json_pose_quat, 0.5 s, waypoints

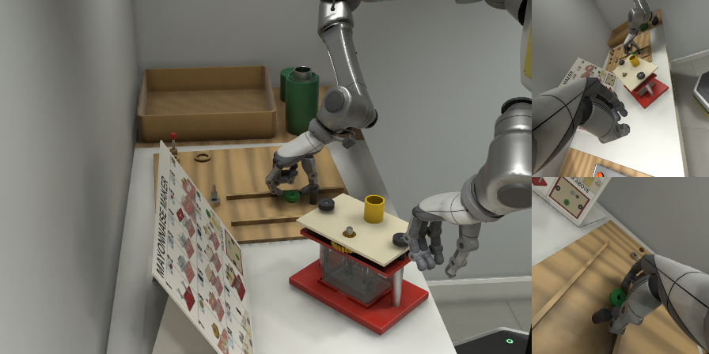R 602 -250 26, 1 -1 -100, 96 -27 2, 25, tips 15 22 122, 17 79 123, 7 47 80, -11 44 71. L 654 358 248, 0 0 -100, -22 98 0, 14, tips 16 -35 134, 25 -66 135, 6 -66 135, -11 -66 131. Base. Camera 1283 1121 925, -36 -80 -49, -91 41 0
{"right": {"position": [0.602, -0.250, 0.026], "rotation": [0.009, 0.798, 0.603, 0.001], "gripper": 0.025, "thumb": [0.015, 0.022, 0.122], "index": [0.017, 0.079, 0.123], "middle": [0.007, 0.047, 0.080], "ring": [-0.011, 0.044, 0.071]}, "left": {"position": [0.654, 0.358, 0.248], "rotation": [0.002, -0.111, 0.994, 0.000], "gripper": 0.014, "thumb": [0.016, -0.035, 0.134], "index": [0.025, -0.066, 0.135], "middle": [0.006, -0.066, 0.135], "ring": [-0.011, -0.066, 0.131]}, "base": [0.000, 0.000, 0.000]}

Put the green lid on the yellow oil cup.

{"right": {"position": [0.602, -0.250, 0.017], "rotation": [0.009, 0.798, 0.603, 0.003], "gripper": 0.022, "thumb": [0.016, 0.025, 0.122], "index": [0.017, 0.076, 0.123], "middle": [0.007, 0.046, 0.080]}, "left": {"thumb": [0.016, -0.036, 0.134]}}
